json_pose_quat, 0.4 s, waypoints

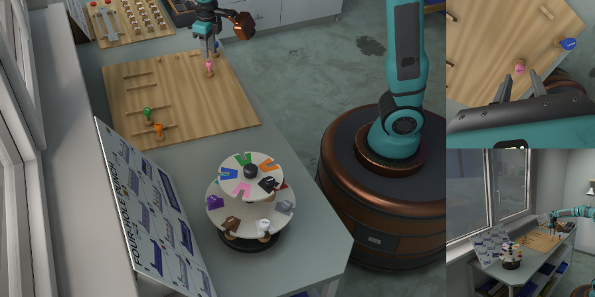R 653 -297 104, 0 0 -100, -71 -70 0, 37. Camera 1050 970 956, -23 -67 -70, -94 35 -2
{"arm": {"position": [0.653, -0.297, 0.104], "rotation": [0.000, -0.922, 0.388, 0.001], "gripper": 0.037}}

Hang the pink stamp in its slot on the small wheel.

{"arm": {"position": [0.653, -0.295, 0.066], "rotation": [-0.001, -0.922, 0.388, 0.001]}}
